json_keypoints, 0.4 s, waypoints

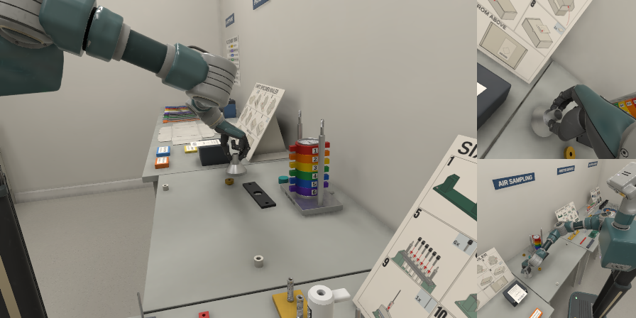R 589 9 60, 0 0 -100, 90 -45 0, 17, tips 15 32 123, 24 63 125, 6 64 124, -10 40 59, -21 40 54. Base. Camera -11 -833 388, 56 77 -31, 80 -60 -5
{"arm": {"points": [589.1, 8.7, 180.1, 572.7, 16.9, 60.1, 605.6, 0.5, 60.1], "thumb": [15.2, 31.6, 123.2], "index": [23.7, 63.1, 124.8], "middle": [6.3, 63.8, 124.0], "ring": [-9.7, 40.0, 59.4], "little": [-21.1, 40.0, 53.6]}, "base": [0.0, 0.0, 0.000]}

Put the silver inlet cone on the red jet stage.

{"arm": {"points": [589.3, 8.0, 189.5, 579.2, 12.9, 69.5, 599.2, 3.0, 69.5], "thumb": [16.4, 46.5, 118.2], "index": [22.5, 55.6, 122.6], "middle": [6.0, 57.1, 121.7], "ring": [-9.6, 41.3, 56.7], "little": [-21.2, 41.0, 51.2]}, "base": [-0.1, 0.0, 0.000]}
